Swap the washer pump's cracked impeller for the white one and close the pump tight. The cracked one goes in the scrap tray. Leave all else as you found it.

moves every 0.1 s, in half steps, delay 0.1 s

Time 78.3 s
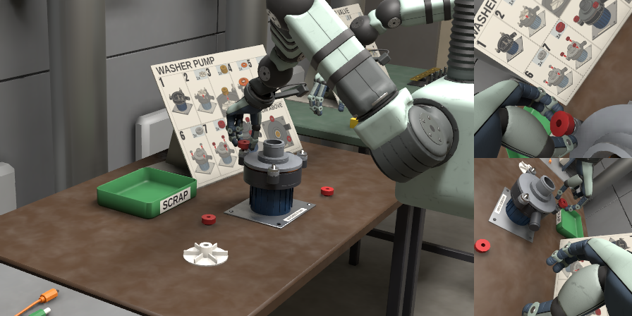C519 R558625700500600500415500448053t513506605i520572606m506572605r491534555e646557704 L509634655500600499550499413033t513483605i520438605m505438606r492466550e522553570

L498500498502622500500
L500500498502624500500r500500503
L500500498500624498500
L500500498500622498500
L500500498500622500500
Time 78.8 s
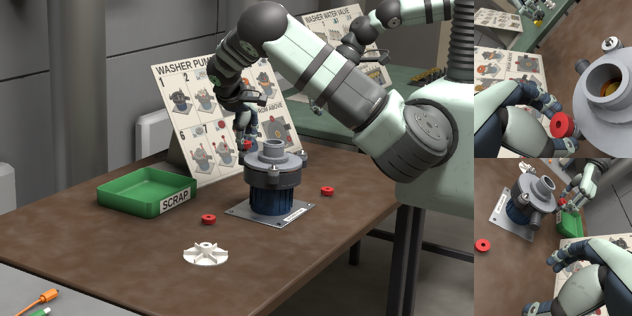C519 R558625700500600500415500448053t513506605i520572606m506572605r491534555e646557704 L509634655500600500444500417035t513485605i520437605m505436606r492466555e516563574

L501500496500622500500
L503498494500624500500t500498500i500502500m500502500
L503498494500622498500t500495500i500505500m500506500
L503498496498614500500t500495500
L503500496498572500500t500495500i500505500m500506500
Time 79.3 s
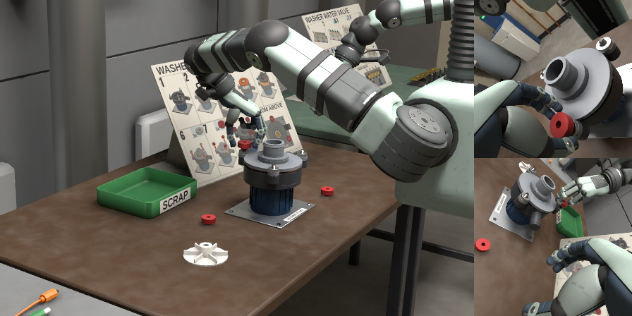C519 R558625700500600500415500448053t513506605i520572606m506572605r491534555e646557704 L509634655500600501401500513030t513482605i520440605m505440606r492466555e522576600

Lt500495500i500505500m500501500
L499498492500502500500t499500500i500503500
L499498492500500500500t500495499m500504499
L501500496t501490498i499503499m500507498r500500498
L502500498t502490497m500507497
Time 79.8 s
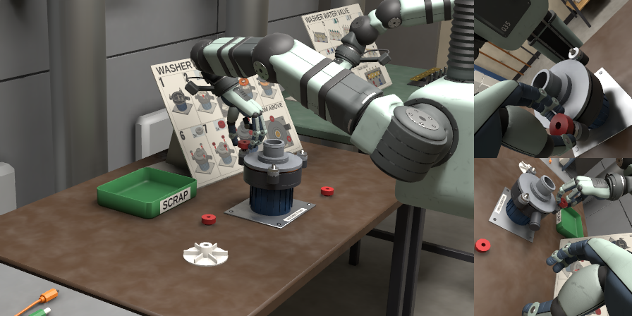C519 R558625700500600500415500448053t513506605i520572606m506572605r491534555e646557704 L509634655500600500406500534024t512479605i520443606m505442606r492466555e523578603

L502500498500492500500t502489497i499504499m500508497r500500497
L502500498500450500500
L502500498502404500500t500490498r500500498
L501498496502380502500r500500498
L500498498500378500500
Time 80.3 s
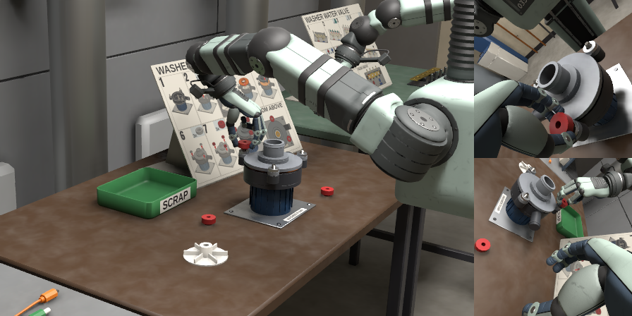C519 R558625700500600500415500448053t513506605i520572606m506572605r491534555e646557704 L509634655500600500401500489022t514478604i520444605m505443605r492466552e518569590

L500498500500376500500t500488497i499505499m500508498r500500498e476460397
L500500500500378500500t500487497i499506499r500500498
L500500498500380502500t500488497i499504499r500500498
L500498498500378500500t500487496i499505498m499508497r500499498
L500500500500376500500t501485496i499506498m499509497
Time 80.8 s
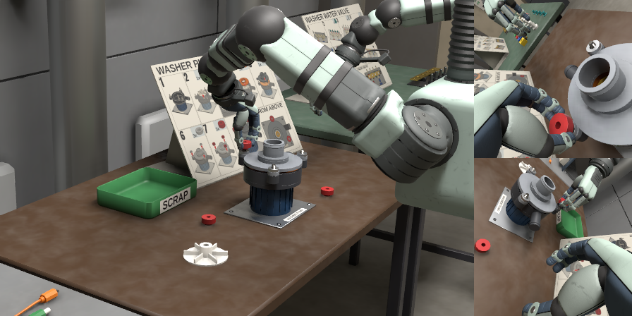C519 R558625700500600500415500448053t513506605i520572606m506572605r491534555e646557704 L509634655500600499465499406022t513478604i520444605m506443606r492466549e516559567

L500500500500378502500e527466508
L500500498500376502500r500499499
L498500498500376502500
L498500498500378500500
L498500498500378500500
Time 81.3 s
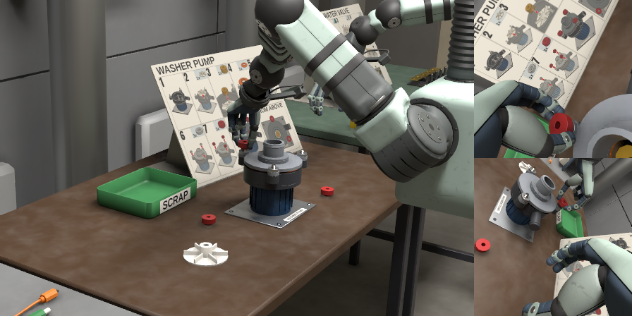C519 R558625700500600500415500448053t513506605i520572606m506572605r491534555e646557704 L509634655500600500569500427022t514478604i520444605m505443606r492465547e528550580

L499500496500376502500
L501498496498384502500t500489497i500504499m500507498r500499500
L503498496500426502500t500496499i500501499m500502499r500499500
L501500496500480500500t499500500i500499500m500499500r500501500
L499500494500544498500t501501500r500501500e470488461
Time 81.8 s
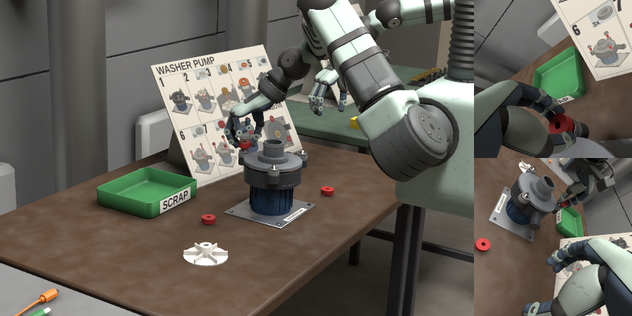C519 R558626701500600500415500448053t513506605i520572606m506572605r491534555e645557704 L509634655499600500600501506023t513478604i520443605m505442606r492464547e542554600

L499500494500594498500t501501500i500499500
L501500494502618500500t500501500i500499500m500499500
L501498496502624500500t499503500i500497500m500497500
L502498498502624498500t498505500i500494500m500495500r500500502e421524388
L502498500502622498500i499494500r500501505
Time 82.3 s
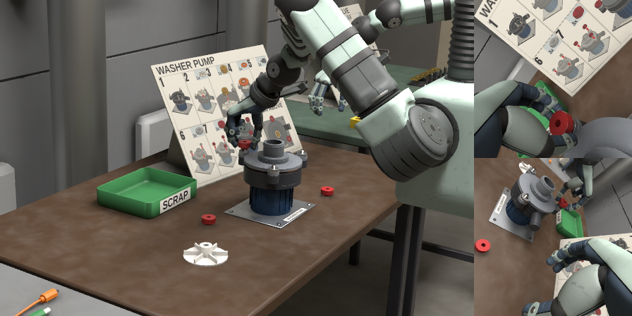C519 R558625700500600500415500448053t513506605i520572606m506572605r491534555e645557704 L509634655500600499568499427029t514481605i520440605m505440606r492465547e525552575

L500498498504624499500t499503500i500497501r500502505
L500496498504624499500r500501505
L498498498504626499500i500501500r500500504
L498498498502626500500
L500498498502624500500
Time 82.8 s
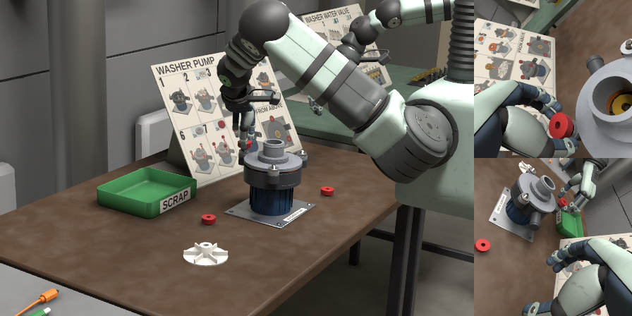C519 R558625700500600500415500448053t513506605i520572606m506572605r491534555e646557704 L509634655500600499464499407036t513485605i520436606m505437606r492466554e516561570

L500498498502620498500
L503500496500622498500
L503500494500622500500t500498500i500502500m500503500
L503498496500622500500t500495500i500505500m500506500
L503498496500614500500t500495500
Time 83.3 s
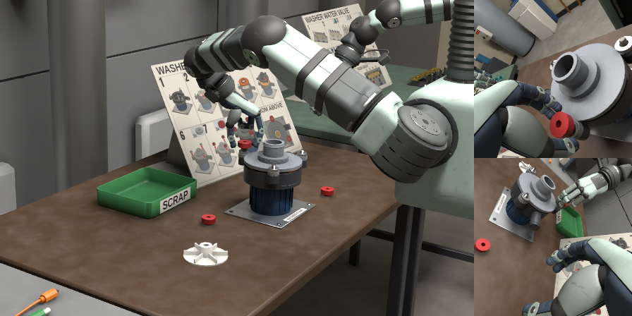C519 R558625700500600500415500448053t513506605i520572606m506572605r491534555e646557704 L509634655500600500400500491034t513484605i520437605m505438606r492466555e520573596

L503500494498572500500t500495500i500505500m500506500
L501500494498518500500t500495500i500505500m500506500
L501498494500456500500t500501500i500505500m500506500
L501498494500408500500t500497499i500501500m500502499
L499498494500386500500t501491498i499502499m500504498r500500499
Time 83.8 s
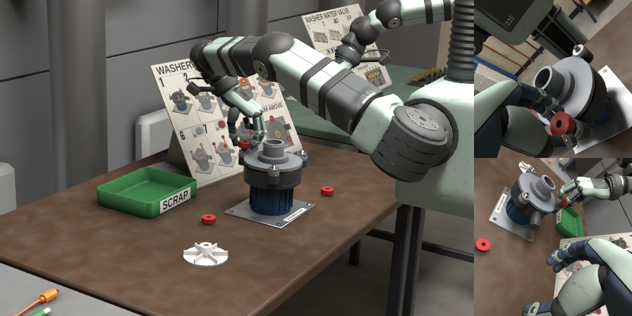C519 R558625700500600500415500448053t513506605i520572606m506572605r491534555e646557704 L509634655500600500401500513025t512481605i520444606m505444607r492466555e520573596

L499498496500380500500t502484496i499504498m500506496r500500497
L500498498500380500500t502485496i499505498m500509496e474458399
L502498500500380500500i499506498m500510496
L500496498500382502500i499506499r500500498
L500496498500382502500r500500498
